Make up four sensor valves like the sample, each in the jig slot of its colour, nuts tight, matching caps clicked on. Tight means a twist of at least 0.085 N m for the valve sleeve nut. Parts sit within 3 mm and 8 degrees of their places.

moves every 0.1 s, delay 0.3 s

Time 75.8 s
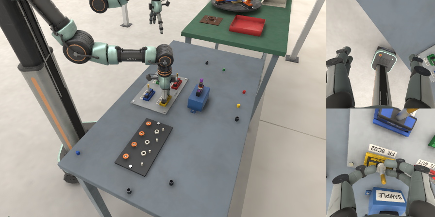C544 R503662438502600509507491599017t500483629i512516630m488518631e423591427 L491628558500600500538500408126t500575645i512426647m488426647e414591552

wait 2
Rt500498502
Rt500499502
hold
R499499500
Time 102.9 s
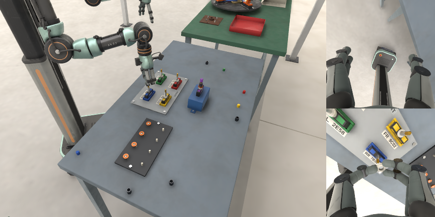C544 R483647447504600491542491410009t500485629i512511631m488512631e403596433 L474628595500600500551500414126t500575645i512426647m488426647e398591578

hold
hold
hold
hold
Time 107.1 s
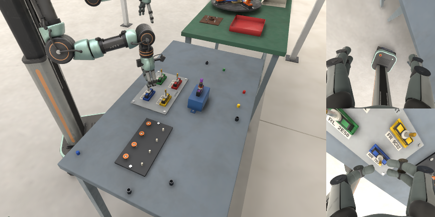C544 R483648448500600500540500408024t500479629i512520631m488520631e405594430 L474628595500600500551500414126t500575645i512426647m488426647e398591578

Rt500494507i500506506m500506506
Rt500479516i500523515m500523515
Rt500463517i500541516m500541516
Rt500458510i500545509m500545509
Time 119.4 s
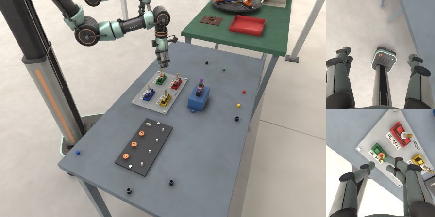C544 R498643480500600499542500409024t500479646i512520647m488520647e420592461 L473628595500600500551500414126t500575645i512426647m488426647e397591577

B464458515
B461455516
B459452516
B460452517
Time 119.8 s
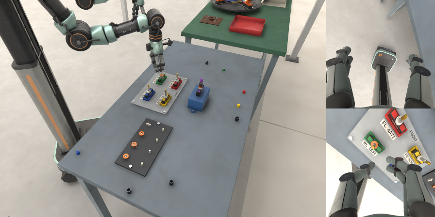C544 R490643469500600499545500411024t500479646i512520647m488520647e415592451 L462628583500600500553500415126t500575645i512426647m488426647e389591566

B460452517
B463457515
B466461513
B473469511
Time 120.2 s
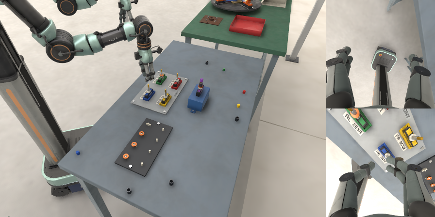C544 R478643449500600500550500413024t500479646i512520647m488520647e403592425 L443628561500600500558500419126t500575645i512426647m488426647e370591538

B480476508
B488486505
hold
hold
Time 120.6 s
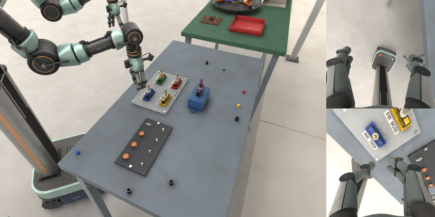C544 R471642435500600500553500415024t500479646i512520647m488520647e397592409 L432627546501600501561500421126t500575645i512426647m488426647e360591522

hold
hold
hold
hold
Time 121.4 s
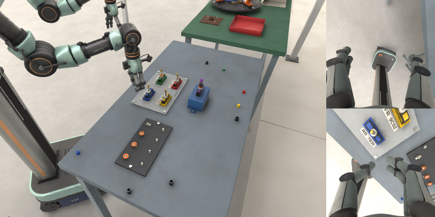C544 R470643435500600500553500415024t500479646i512520647m488520647e396592408 L431627546500600500561500421126t500575645i512426647m488426647e359591520

R498500491500503500500
R497502480500507500500
R496506465500512500500
R496508450500517500500
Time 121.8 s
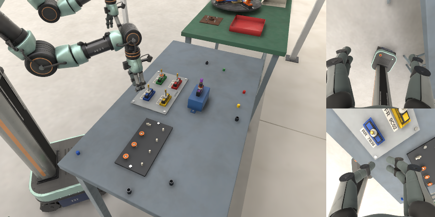C544 R470643434500600499552500414024t500479646i512520647m488520647e396592407 L431628546500600500561500421126t500575645i512426647m488426647e359591520

R496510440500521500500
R496511437500522500500
R495511435501522500500
R495510435500523499500
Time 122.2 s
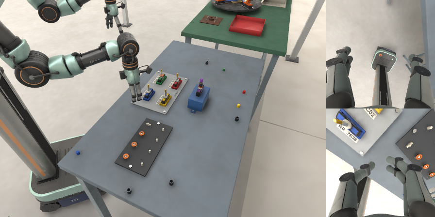C544 R469646418500600499534499406024t500479646i512520647m488520647e395594395 L431628546500600500561500421126t500575645i512426647m488426647e359591520

R494510435500524499500
R494511436500525500500
R495510439500525500500
R496509446500523500500
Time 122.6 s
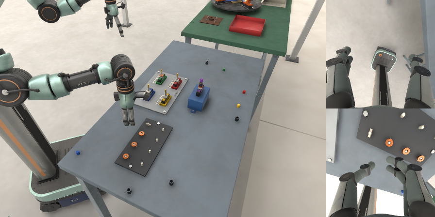C544 R468652386500600500495500400024t500479646i512520647m488520647e391589363 L431628546500600500561500421126t500575645i512426647m488426647e359591520

R496506461500517500500
R497503475500512500500
R498500489499506499500
hold
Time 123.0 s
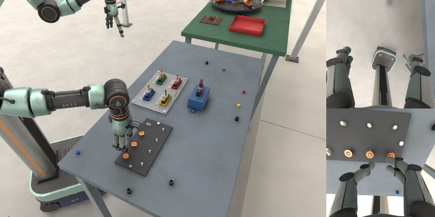C544 R466656363499600500462500407024t500479646i512520647m488520647e390580347 L431628546500600500561500421126t500575645i512426647m488426647e359591520

hold
R499499501
hold
hold
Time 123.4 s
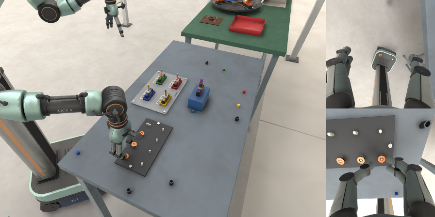C544 R466656360500600500457500410024t500479646i512520647m488520647e390579345 L431628546500600500561500421126t500575645i512426647m488426647e359591520

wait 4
R499499501
hold
hold
R498504500
R498509500
R498513500
R498515500t500504500i500495500m500495500
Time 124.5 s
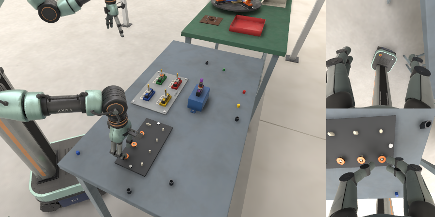C544 R466657360500600499458500409024t500479646i512520647m488520647e390580346 L431628546500600500561500421126t500575645i512426647m488426647e359591520

R499514500500500500500t500505500m500494500
R499509500t500505500i500495500m500494500
R499504500t500505500i500494500m500494500
Rt500501500i500494500m500499500
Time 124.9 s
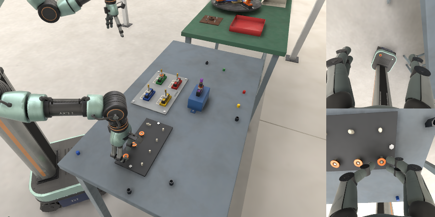C544 R466662360500600499458500409023t500479646i512520647m488520647e390582348 L431628546500600500561500421126t500575645i512426647m488426647e359591520

Rt500503499i500498499m500497499
Rt500506497i500496497m500495497
R499498500t500508497m500495498
R499491500t500507497i500496498
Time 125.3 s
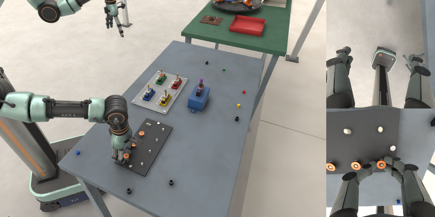C544 R466665360500600500458500409015t500483646i512515648m488515647e390583350 L431628546500600500561500421126t500575645i512426647m488426647e359591520

R499483502500499500500
R500478509500496500500i500495499
R502476519500493500500
R506481536500487500500m500495498
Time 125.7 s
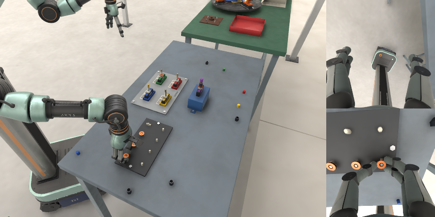C544 R466664360500600500458500409013t500484645i512515646m488514647e390582349 L431628546500600500561500421126t500575645i512426647m488426647e359591520

R509487551500481500500i500494498
R511489561500479500500m500494498
R512489564499479500500
R511489565499479500500t500507498
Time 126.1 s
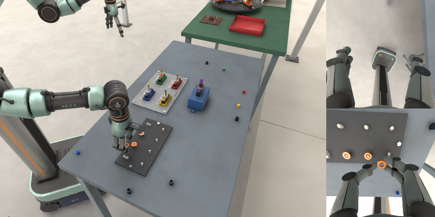C544 R468655371500600500472500404013t500484645i512515647m488514647e392585355 L431627546500600500561500421126t500575645i512426647m488426647e359591520

R511489565500479500500i500494498
R511490564500480500500
R511490564499481500500
R511490564499480500500t500507497i500493497
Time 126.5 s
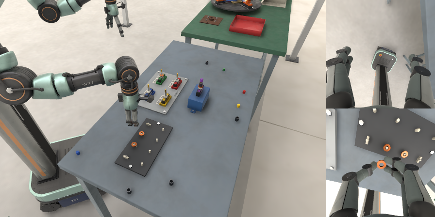C544 R473650399500600499504499400013t500484645i512515647m488514647e397592380 L432628546500600500561500421126t500575645i512426647m488426647e359591520

R511489563500479500500
R510490559500480499500t500508497m500494498
R509493551500482499500
R506495539500485500500
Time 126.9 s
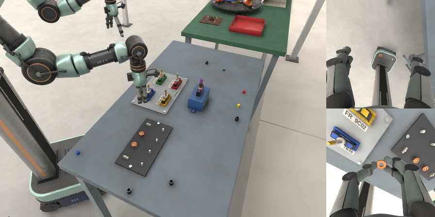C544 R478646427500600498534498406013t500484645i512515646m488514647e404589405 L431628546500600500561500421126t500575645i512426647m488426647e359591520

R503498522500491500500
R501499509
R499499502501499499500
R499499499
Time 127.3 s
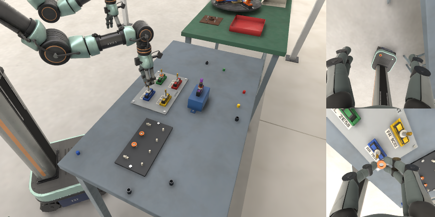C544 R482644446500600498555498416013t500484645i512515646m488514647e408584416 L431628546500600500561500421126t500575645i512426647m488426647e359591520

hold
hold
hold
hold
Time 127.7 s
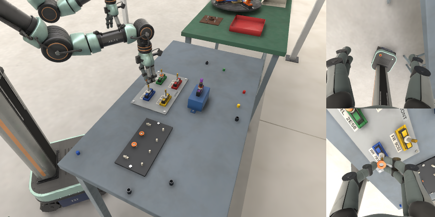C544 R482644449501600498558498418013t500484645i512515646m488514647e408583418 L431628546500600500561500421126t500575645i512426647m488426647e359591520

hold
R499499497
hold
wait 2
R500505500
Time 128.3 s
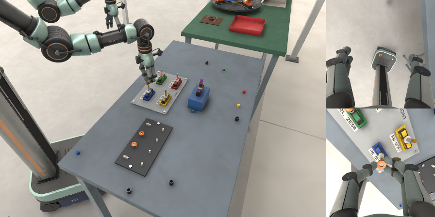C544 R482644448501600498558498418013t500484645i512515646m488514647e408584417 L431628546500600500561500421126t500575645i512426647m488426647e359591520

R500511500
R499515499
R499516499
R499516499
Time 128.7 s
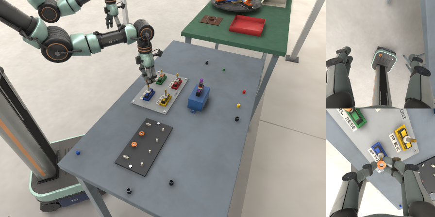C544 R482646448501600498558498418013t500484645i512515646m488514647e408583417 L431628546500600500561500421126t500575645i512426647m488426647e359591520

R499516499
R499514500
R499511500t500506498i500495499m500495499
R499506499t500502499i500498499m500498499
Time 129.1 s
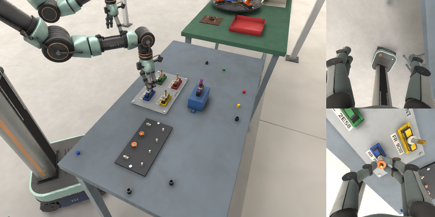C544 R482654448501600498558498418013t500484645i512515646m488514647e410583417 L431628546500600500561500421126t500575645i512426647m488426647e359591520

R499502499t500499500i500501500m500501500
Rt500498500i500502500m500502500
Rt500497500i500503500m500503500
Rt500496500i500504500m500504500
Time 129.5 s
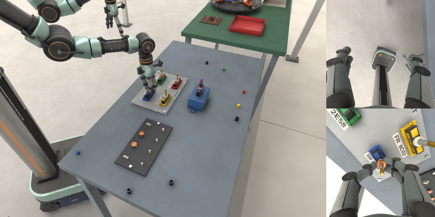C544 R482658448501600498558498418014t500484645i512515646m488514647e410582417 L431628546500600500561500421126t500575645i512426647m488426647e359591520

Rt500497500i500502500m500504500
Ri500502500
hold
hold
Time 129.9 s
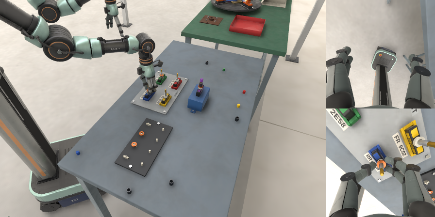C544 R482658448501600498558498418020t500480645i512518646m488517647e410582417 L431628546500600500561500421126t500575645i512426647m488426647e359591520

R499490499
R499480499m500499500
R498470495500499500500t500504499i500497499m500496499
R497467489500498500500t500502500i500498500m500498500
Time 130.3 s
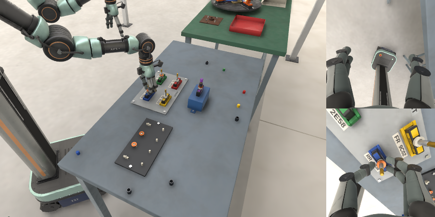C544 R482657448501600498558498418024t500479645i512520647m488520647e410583417 L431628546500600500561500421126t500575645i512426647m488426647e359591520

R496477472500496500500t500503499m500497499
R495492455500493500500t500499500i500501500m500500501
R494502440500490501500t500500501i500500501m500501500
R494506433500487501500t500499501m500501500
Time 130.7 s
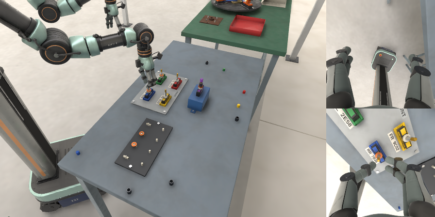C544 R482646445502600499559498420020t500481645i512518646m488518647e407585416 L431628546500600500561500421126t500575645i512426647m488426647e359591520

R493508430500485501500i500499500
R492508431500485501500
R493507431500484500500
R493507431500484500500
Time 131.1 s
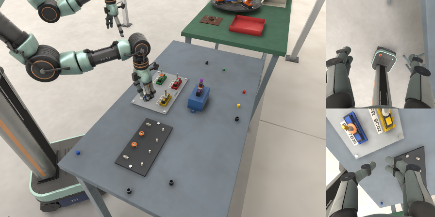C544 R480647419501600499572498431020t500481646i512519647m488518647e403590398 L431628546500600500561500421126t500575645i512426647m488426647e359591520

R493507430500484500500
R493507432500485501500
R492507431500486501500
R493507433501488500500
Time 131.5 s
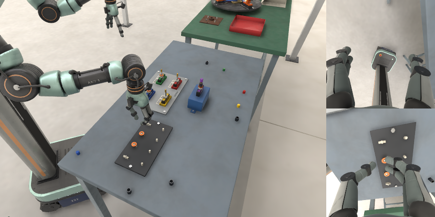C544 R477651385501600500588499452020t500481646i512518647m488518646e399588366 L431628546500600500561500421126t500575645i512426647m488426647e359591520

R492507432500489500500
R492507433500491500500
R493506435500494500500
R494505441500497500500
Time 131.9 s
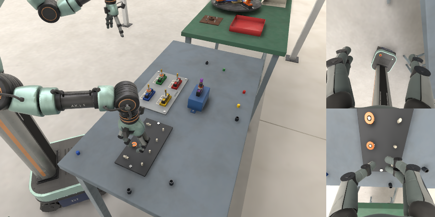C544 R474654355500600500595500470020t500481646i512518647m488518646e397578347 L431628546500600500561500421126t500575645i512426647m488426647e359591520

R495504458
R496502475
R497499488
hold
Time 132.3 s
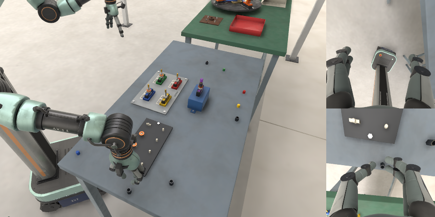C544 R472658330500600501597501476020t500481646i512518647m488518646e398571340 L431628546500600500561500421126t500575645i512426647m488426647e359591520

hold
hold
hold
hold
hold
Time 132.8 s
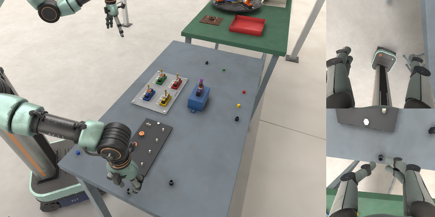C544 R472658327500600500597500476020t500481646i512518647m488518646e399570339 L431628546500600500561500421126t500575645i512426647m488426647e359591520

R499498502
hold
R498499502
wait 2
R498503500499506500500
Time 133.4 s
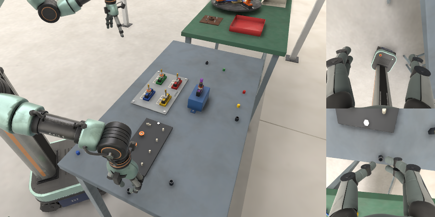C544 R472658327500600500597500476020t500481646i512518647m488518646e398570339 L431628546500600500561500421126t500575645i512426647m488426647e359591520

R498508501499514500500
R498512502500517500500
R498513501500516500500t500505500i500496500m500496500
R498514500500510499500i500495500m500495500
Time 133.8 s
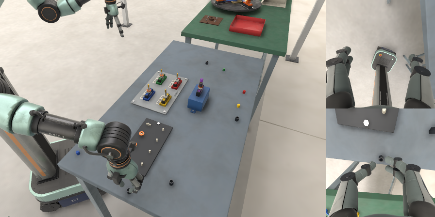C544 R472658327500600500596500472020t500481646i512518647m488518646e398571339 L431628546500600500561500421126t500575645i512426647m488426647e359591520

R499512500t500505500i500495500
R498507501t500505500i500495500m500495500
Rt500505500i500495500m500495500
Rt500505500i500495500m500495500
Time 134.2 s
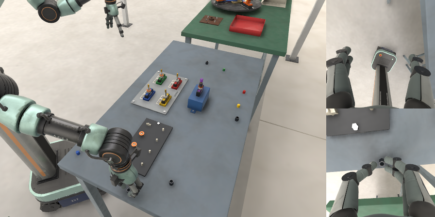C544 R471665327500600500588500452014t500484646i512515647m488515647e400573343 L431628546500600500561500421126t500575645i512426647m488426647e359591520

Rt500500499i500495500m500499500
Rt500500499i500494499m500501499
Rt500505498i500498499m500497499
R499495501t500509497i500497498m500495498
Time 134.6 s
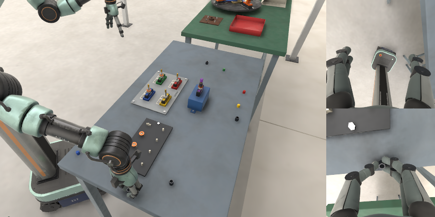C544 R471667327500600500588500452005t500488646i512510647m488511647e401574345 L431628546500600500561500421126t500575645i512426647m488426647e359591520

R499487502500498500500t500509497i500497498m500494498
R500483507500492500500i500495498m500494498
R500485515500483500500
R501488524500473500500
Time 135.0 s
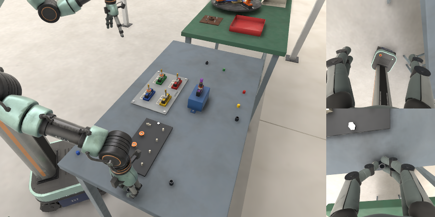C544 R471666328500600500588500452004t500489645i512509647m488511647e401574344 L431628546500600500561500421126t500575645i512426647m488426647e359591520

R502490534500463500500i500494498m500494498
R503492541500457500500
R503492544500454501500t500508497i500493497m500493497
R504491547500453501500m500492497
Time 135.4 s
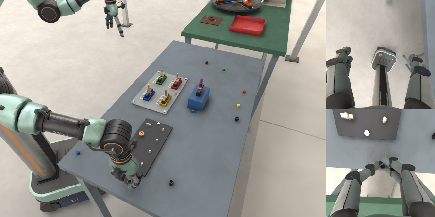C544 R472660334500600500597500476003t500490645i512509647m488510647e398573342 L431628546500600500561500421126t500575645i512426647m488426647e359591520

R504491548500453500500
R504491550500452500500t500509497i500493497
R504491550500453500500
R505490552500453500500
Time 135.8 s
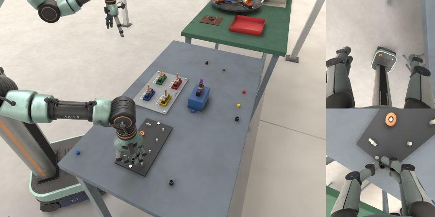C544 R474657355500600500586500550002t500490645i512509647m488510646e397580350 L431628546500600500561500421126t500575645i512426647m488426647e359591520

R504491554500453500500
R505490555500452500500
R505490556500452500500
R505490556500453501500
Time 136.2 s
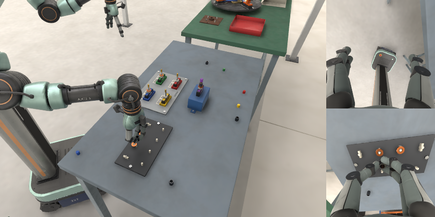C544 R476654374500600500540500591002t500490646i512509647m488510646e398585359 L431628546500600500561500421126t500575645i512426647m488426647e359591520

R504490556500453501500
R505490557500452500500
R505490557500452500500
R504489556500452500500
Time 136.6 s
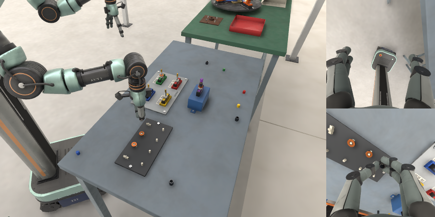C544 R479649402500600500462500592002t500490646i512509647m488510646e402590383 L431628546500600500561500421126t500575645i512426647m488426647e359591520

R505490555500452500500
R505490554500453499500
R504491549501457499500
R503492539501465500500
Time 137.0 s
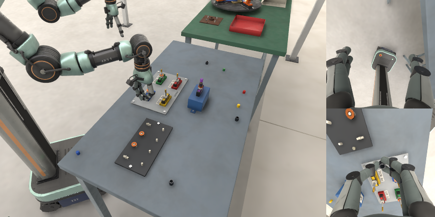C544 R481645426499600500410500544002t500490646i512509647m488510646e406588404 L431628546500600500561500421126t500575645i512426647m488426647e359591520

R502495525500477500500
R500497512500488500500
R499498504500495500500
hold
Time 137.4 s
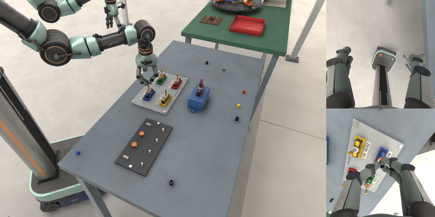C544 R483642446500600500401500487002t500490646i512509647m488510646e410583416 L431628546500600500561500421126t500575645i512426647m488426647e359591520

hold
hold
hold
hold
